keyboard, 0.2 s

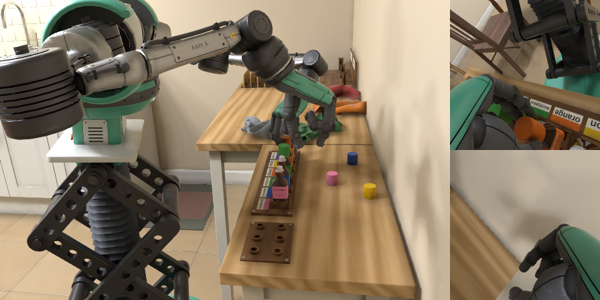R 133 271 737, 0 100 1, 100 0 10, 11, tips 15 29 124, 15 65 126, 6 44 74, -10 40 66, -21 39 60. L 139 416 1151, -1 100 0, 78 1 63, 28, tips 16 -24 124, 24 -67 126, 6 -67 126, -10 -41 60, -22 -40 54. Camera 524, -2 35 93, 100 7 0

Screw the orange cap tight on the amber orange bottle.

R> x1 L> z8 thumb 0 2 0 index 0 -4 0 middle 0 -6 0 ring 0 0 1 little 1 0 1
